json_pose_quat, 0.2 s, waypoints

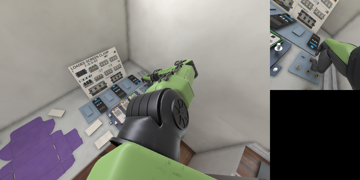R 217 -679 35, 5 -3 -100, 89 -44 6, 9, tips 17 30 106, 18 64 108, 7 44 74, -10 40 66. Base. Head -68 53. Camera 77 -70 754, 23 -56 -79, -93 -37 0
{"arm": {"position": [0.217, -0.679, 0.035], "rotation": [0.027, 0.850, 0.527, 0.013], "gripper": 0.009, "thumb": [0.017, 0.030, 0.106], "index": [0.018, 0.064, 0.108], "middle": [0.007, 0.044, 0.074], "ring": [-0.010, 0.040, 0.066]}, "base": [0.000, 0.000, 0.000], "head": [-1.191, 0.918]}

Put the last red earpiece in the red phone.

{"arm": {"position": [0.217, -0.679, 0.010], "rotation": [0.022, 0.849, 0.528, 0.012], "index": [0.017, 0.064, 0.108], "middle": [0.007, 0.044, 0.073]}, "base": [0.000, 0.000, 0.001], "head": [-1.188, 0.918]}
